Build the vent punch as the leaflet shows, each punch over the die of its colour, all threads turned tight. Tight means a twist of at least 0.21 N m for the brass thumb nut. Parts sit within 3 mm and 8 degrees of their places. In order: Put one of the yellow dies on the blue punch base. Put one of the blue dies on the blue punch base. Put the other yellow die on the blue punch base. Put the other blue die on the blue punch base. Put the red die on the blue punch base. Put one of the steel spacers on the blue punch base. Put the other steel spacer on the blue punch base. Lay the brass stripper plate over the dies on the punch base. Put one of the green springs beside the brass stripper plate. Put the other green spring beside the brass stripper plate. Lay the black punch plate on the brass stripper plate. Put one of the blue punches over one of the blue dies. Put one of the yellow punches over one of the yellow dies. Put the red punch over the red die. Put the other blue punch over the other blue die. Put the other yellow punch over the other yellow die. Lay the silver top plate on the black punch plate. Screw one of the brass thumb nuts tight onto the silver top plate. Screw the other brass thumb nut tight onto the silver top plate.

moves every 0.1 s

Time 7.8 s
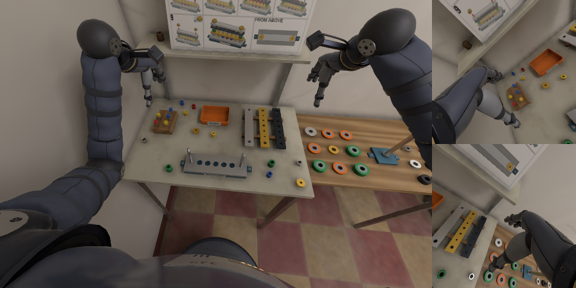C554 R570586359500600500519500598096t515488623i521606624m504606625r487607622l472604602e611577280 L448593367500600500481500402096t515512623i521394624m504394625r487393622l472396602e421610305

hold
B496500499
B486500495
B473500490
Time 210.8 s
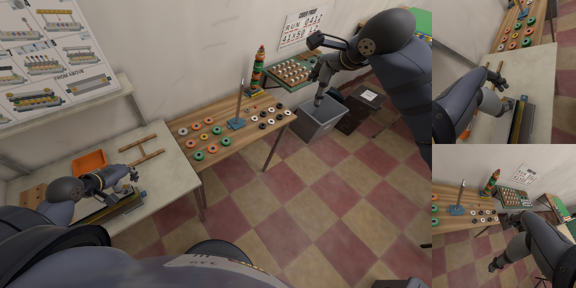C554 R570586359500600500519500598096t515488623i521606624m504606625r487607622l472604602e610577281 L417654312500600500469500405028t523473623i523430626m506431625r490457556l478459551e398613212

L488501498t494509502e496495497
Le498498499
L497500500t492501500
Lt494498499
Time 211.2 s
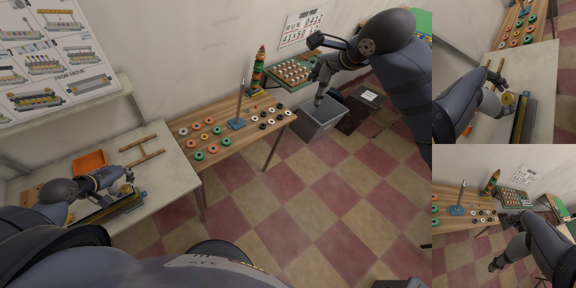C554 R570586359500600500519500598096t515488623i521606624m504606625r487607622l472604602e611577280 L414654311500600500469500405038t517483625i523430626m506431625r490457556l478459551e397611210

L499500500t495497499
L495500504t497496499
L490500510t499496499
L493500515t500494499
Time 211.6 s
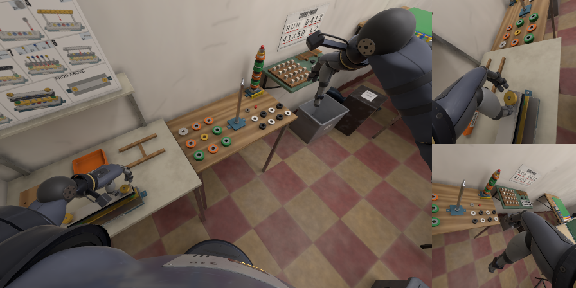C554 R570586359500600500519500598096t515488623i521606624m504606625r487607622l472604602e611577281 L412654313500600500469500405037t512482624i523430626m506431625r490457556l478459551e395611213

L499500517t501494499
L507500515
L514500510t503496500
L517499503t504497500
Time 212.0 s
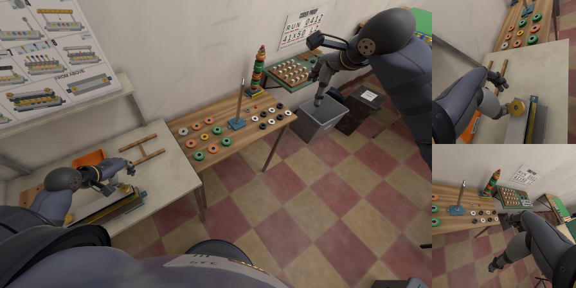C554 R570586359500600500519500598096t515488623i521606624m504606625r487607622l472604602e611577280 L414654319500600500469500405032t510477623i523430626m506431625r490457556l478459551e395614219

L518499496t506498500
L515500488t507500501
L509501483t506504501
L501501481t505506502
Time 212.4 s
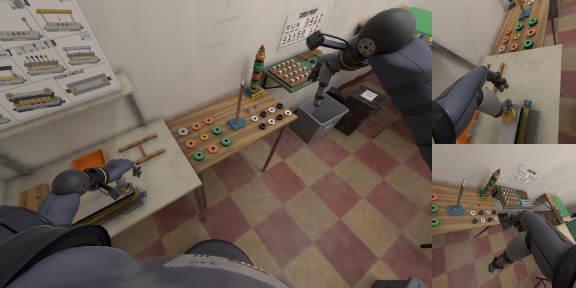C554 R570586359500600500519500598096t515488623i521606624m504606625r487607622l472604602e610577280 L419654316500600500469500405025t516470622i523430626m506431625r490457556l478459551e397615216

L493501482t502508502
L486501487t499509502
L483501493t496509501
L485501494t494508500
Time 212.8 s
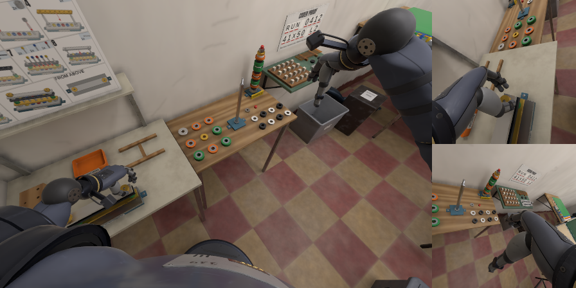C554 R570586359500600500519500598096t515488623i521606624m504606625r487607622l472604602e610577281 L416654311501600500469500405032t523477624i523430626m506431625r490457556l478459551e396611211

L490500493t492505500
L496500494t495500500i500499500m500499500r500500501l500500501
Lt498497500r500502504l500501503
Lt500496500m500498500r500501503
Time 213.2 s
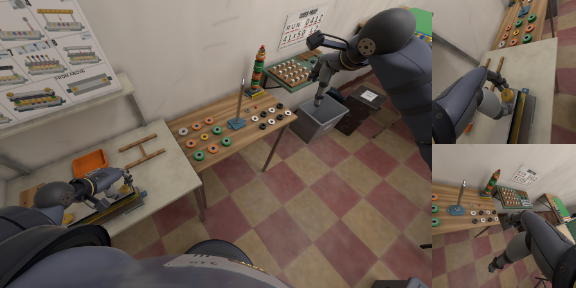C554 R570586359500600500519500598096t515488623i521606624m504606625r487607622l472604602e611577280 L413654309500600500469500405036t514481624i524429626m506430625r490458558l478459552e396609208

Lm500499500r500502506l501502505
Lt500496500i500505500m500504500r500501507l501501506
L500500500t500490500
L501500499t500496500i500506500m500505500
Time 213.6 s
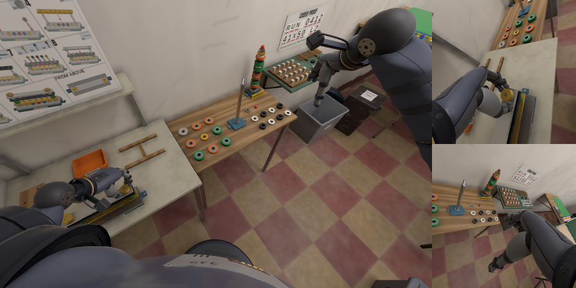C554 R570586359500600500519500598096t515488623i521606624m504606625r487607622l472604602e611577280 L413654309500600500469500405027t515474624i524432626m506432625r490460565l479461559e396609208

Lt500496500i500501500m500505500l500500501
Lt501493498i500504499m500503499
Lt503477492i498512496m499510495r500500498l500500498
Lt504469488i498516495m499514494r500500497
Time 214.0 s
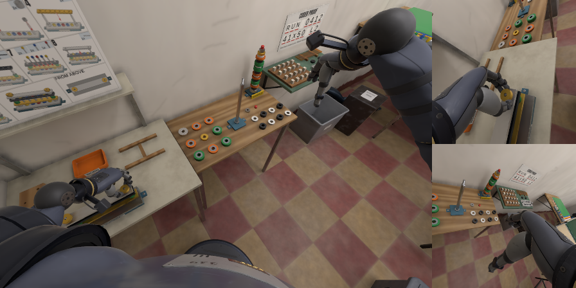C554 R570586359500600500519500598096t515488623i521606624m504606625r487607622l472604602e611577280 L414654309500600500469500405022t515471624i524435625m506434625r490460565l479461558e396609208

Lt503471489r500500497l501500497
L500499500500502500500t503471489i498515495m500514494r500500497l501499497
L500499500500511500500t503471488m500515494r500500497e486492506
L500500500500523500500t503470488i497515495r500500497l500500498
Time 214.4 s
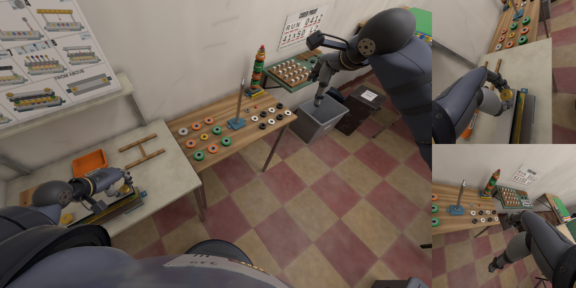C554 R570586359500600500519500598096t515488623i521606624m504606625r487607622l472604602e611577280 L413654309500600500458500409021t515470624i524435625m506434625r490460561l479460555e393607209

L500500500500535500500t503468486i497517494m499516493r500500497l500500498e459474523
L500500501500543500500t503467486l500500498
L499500501500546500500r500499497l500499498e463477540
L500500501500547500500t503465484i498518493m500516492l500499498
